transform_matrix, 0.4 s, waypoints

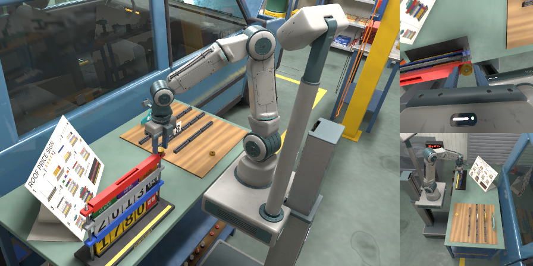R 353 244 1129, 0 0 -100, -14 -99 0, 37. Base. Camera -256 1067 1905, 40 -72 -56, -84 -53 9
matrix: 0.990 -0.144 0.001 0.353 -0.144 -0.990 -0.003 0.244 0.001 0.003 -1.000 1.129; gripper: 0.037
base: 0.000 0.000 0.000

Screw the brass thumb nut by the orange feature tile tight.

matrix: 0.971 0.239 0.002 0.352 0.239 -0.971 -0.003 0.245 0.001 0.003 -1.000 1.130
